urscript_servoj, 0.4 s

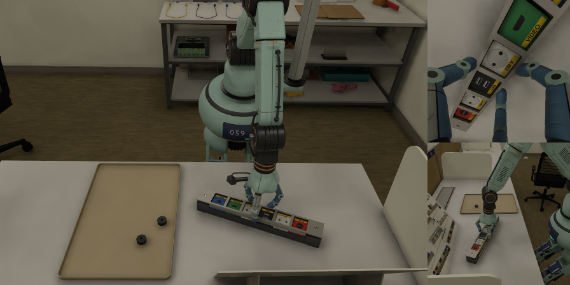R joints -3 32 112 -2 23 -153, 448 24 53, 7 0 -100, -93 37 -6, 56, tips 0 -43 147, 25 20 145, -25 20 145. Torso joints 244. Base. Camera 1164 -129 855, -79 2 -62, 1 100 2
servoj([-0.0533, 0.5563, 1.9542, -0.0407, 0.4034, -2.6694])
rq_move(155)
set_thumb([0.000, -0.043, 0.147])
set_index([0.025, 0.020, 0.145])
set_middle([-0.025, 0.020, 0.145])
set_torso([0.244])
set_base([0.000, 0.000, 0.0000])

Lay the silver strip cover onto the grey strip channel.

servoj([-0.0531, 0.5704, 1.9517, -0.0424, 0.3920, -2.6679])
rq_move(182)
set_thumb([0.000, -0.029, 0.143])
set_index([0.021, 0.012, 0.143])
set_middle([-0.021, 0.012, 0.143])
